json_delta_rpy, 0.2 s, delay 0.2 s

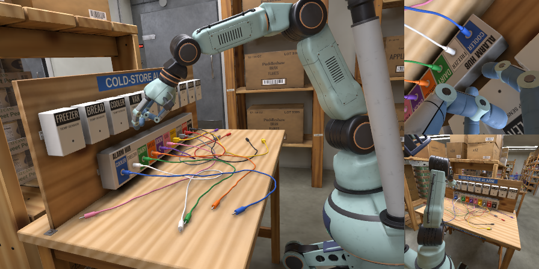R 556 256 207, 57 14 -81, 78 21 58, 33, tips 0 28 102, 20 11 146, -20 11 147. Base. Camera 103 909 371, 37 -89 -26, -93 -36 -8

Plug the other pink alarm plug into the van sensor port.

{"arm": {"position": {"x": 5.1, "y": 38.0, "z": -21.1}, "rotation": {"roll": 0.2, "pitch": 0.0, "yaw": 4.5}}}
